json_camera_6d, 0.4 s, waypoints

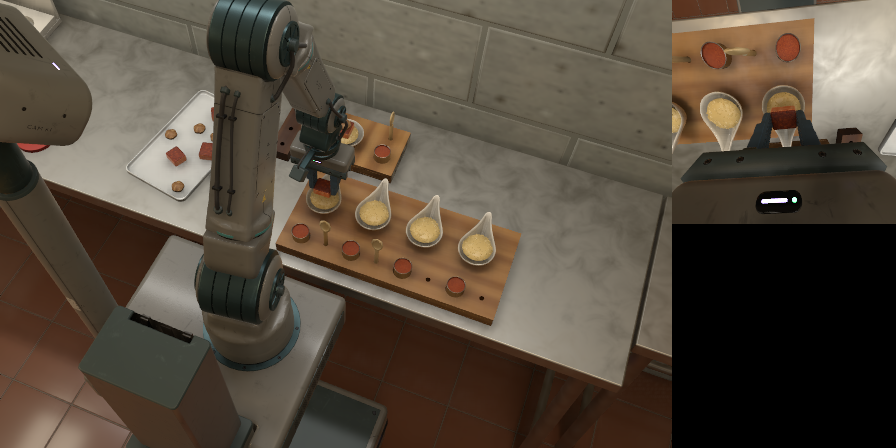R -23 -77 1449, 1 53 85, -93 -31 21, 34. Base. Camera 1279, -1 -53 -85
{"arm": {"position": [-0.023, -0.077, 1.449], "rotation": [-0.378, 0.790, -0.483, -0.926, -0.314, 0.211], "gripper": 0.034}, "base": [0.000, 0.000, 0.000]}

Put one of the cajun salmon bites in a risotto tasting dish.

{"arm": {"position": [-0.022, -0.075, 1.453], "rotation": [-0.380, 0.791, -0.479, -0.925, -0.313, 0.216], "gripper": 0.033}, "base": [0.000, 0.000, 0.000]}
